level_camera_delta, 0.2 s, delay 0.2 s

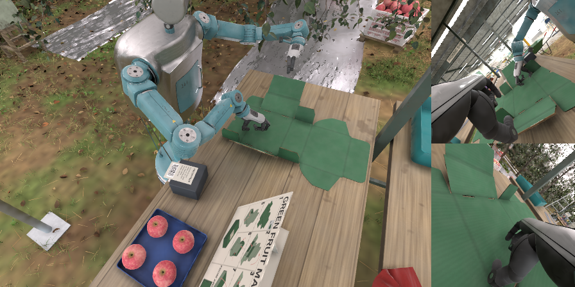R 133 792 701, 0 100 -5, 100 0 -7, 32, tips 17 15 107, 16 80 108, 6 44 74. L 309 660 947, -13 90 -41, 28 43 86, 30, tips 16 -16 107, 16 -78 108, 6 -44 74. Base. Camera 810, -5 78 63, 100 6 0

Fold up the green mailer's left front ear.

R484528508500498500499t499500500i500498500m500500499 L414510537522500493499t500500500i500500500m500500500 B500500500
